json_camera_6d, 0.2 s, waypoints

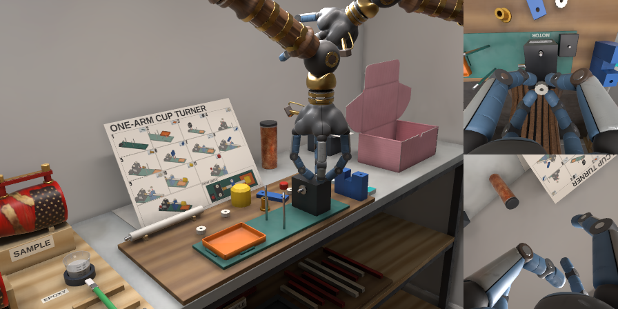R 200 -281 1197, -63 43 65, -51 -85 7, 18, tips 0 34 122, 71 16 184, 0 72 179, -77 0 179. L 220 47 1038, 5 95 32, 14 -32 94, 28, tips 0 24 178, 24 1 178, 0 -24 178, -24 0 178. Base. Camera 515, -5 -95 -32
{"right": {"position": [0.200, -0.281, 1.197], "rotation": [-0.580, 0.291, -0.761, -0.515, -0.855, 0.065], "gripper": 0.018, "thumb": [0.000, 0.034, 0.122], "index": [0.071, 0.016, 0.184], "middle": [0.000, 0.072, 0.179], "ring": [-0.077, 0.000, 0.179]}, "left": {"position": [0.220, 0.047, 1.038], "rotation": [-0.988, 0.002, 0.152, 0.144, -0.320, 0.937], "gripper": 0.028, "thumb": [0.000, 0.024, 0.178], "index": [0.024, 0.001, 0.178], "middle": [0.000, -0.024, 0.178], "ring": [-0.024, 0.000, 0.178]}, "base": [0.000, 0.000, 0.000]}

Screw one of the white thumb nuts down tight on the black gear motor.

{"right": {"position": [0.203, -0.281, 1.198], "rotation": [-0.580, 0.289, -0.761, -0.514, -0.855, 0.067], "gripper": 0.018, "thumb": [0.000, 0.035, 0.121], "index": [0.071, 0.016, 0.184], "middle": [0.000, 0.072, 0.179], "ring": [-0.077, -0.001, 0.179]}, "left": {"position": [0.223, 0.047, 1.039], "rotation": [-0.956, 0.132, -0.264, -0.292, -0.291, 0.911], "gripper": 0.030, "thumb": [0.000, 0.024, 0.178], "index": [0.024, 0.001, 0.178], "middle": [-0.001, -0.025, 0.178], "ring": [-0.025, 0.000, 0.178]}, "base": [0.000, 0.000, 0.000]}
